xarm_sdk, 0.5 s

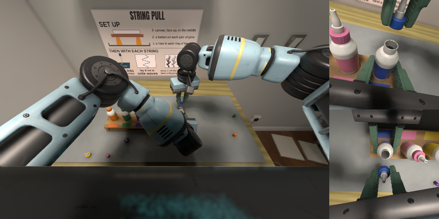R 497 -81 1031, 0 1 -100, -27 96 1, 23. L 464 -79 952, 89 1 -46, 0 -100 -1, 38. Base. Head 0 50. Camera 125 0 1409, 64 0 -77, 0 -100 0
right.set_servo_cartesian([496.8, -81.1, 1030.9, 179.6, 0.1, -164.5])
right.set_gripper_position(181)
left.set_servo_cartesian([463.6, -79.3, 952.3, -178.4, -62.9, -1.3])
left.set_gripper_position(293)
base.move(0.0, 0.0, 0.0)
head.move(0.0, 50.4)

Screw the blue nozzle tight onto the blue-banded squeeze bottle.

right.set_servo_cartesian([468.5, -79.8, 1042.0, 179.7, 0.3, -130.8])
right.set_gripper_position(144)
left.set_servo_cartesian([463.7, -79.4, 952.3, -178.2, -62.9, -1.5])
left.set_gripper_position(256)
base.move(0.1, 0.0, 0.0)
